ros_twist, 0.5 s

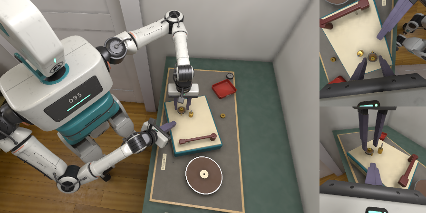R 355 277 89, -4 81 -58, 100 6 1, 0. L 327 367 116, 0 0 -100, -72 -70 0, 46. Base. Camera 642 -14 963, -40 31 -86, 68 73 -6

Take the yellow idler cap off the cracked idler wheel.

right_twist: {linear: {x: 0.000, y: 0.000, z: 0.000}, angular: {x: 0.00, y: 0.00, z: 0.00}}
right_gripper: {position: 0.000}
left_twist: {linear: {x: 0.000, y: 0.000, z: -0.031}, angular: {x: 0.00, y: -0.01, z: 0.00}}
left_gripper: {position: 0.000}
cmd_vel: {linear: {x: 0.000, y: 0.000}, angular: {z: 0.000}}
